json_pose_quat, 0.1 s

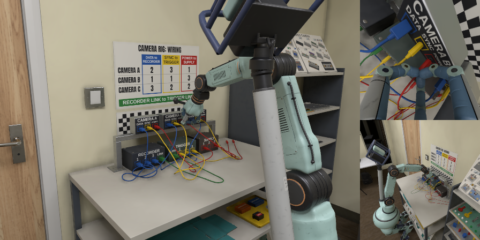R 592 -42 1022, 60 -4 -80, 34 -89 30, 2, tips 0 -10 133, 7 4 129, -7 6 134. Base. Camera -403 773 1296, 77 -61 -20, -62 -79 0
{"arm": {"position": [0.592, -0.042, 1.022], "rotation": [0.091, 0.925, 0.212, 0.301], "gripper": 0.002, "thumb": [0.000, -0.010, 0.133], "index": [0.007, 0.004, 0.129], "middle": [-0.007, 0.006, 0.134]}, "base": [0.000, 0.000, 0.000]}

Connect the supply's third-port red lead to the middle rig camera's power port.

{"arm": {"position": [0.597, -0.042, 1.021], "rotation": [0.092, 0.925, 0.211, 0.301], "gripper": 0.000, "thumb": [0.000, -0.002, 0.128], "index": [0.003, 0.002, 0.127], "middle": [0.002, -0.001, 0.126]}}
